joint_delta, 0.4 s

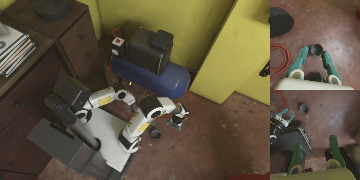R joints 17 21 -18 123 2 44 -36, 308 -370 537, -17 0 -99, 0 -100 0, 72. L joints -31 87 21 83 -1 -24 -27, 363 -217 266, 31 -55 -78, -81 -57 8, 36. Torso joints 270. Camera -141 -321 1722, 42 23 -88, 48 -88 0

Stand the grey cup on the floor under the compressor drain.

R496493495500499507499500 L500491499508502501500500 T457
